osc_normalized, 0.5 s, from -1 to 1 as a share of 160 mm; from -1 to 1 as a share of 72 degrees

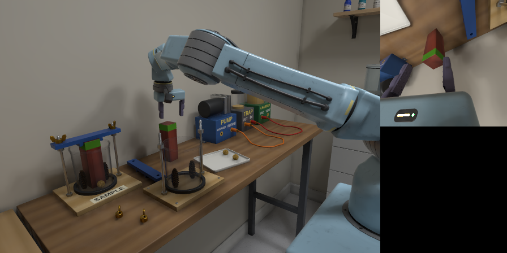R 725 19 194, 12 0 -99, 29 96 3, 68. Base. Camera 32 588 406, 67 -68 -28, -72 -69 -4

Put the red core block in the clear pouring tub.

[0.125, -0.038, -0.080, -0.027, -0.012, 0.278, -0.88, 0.000, 0.000, 0.000]
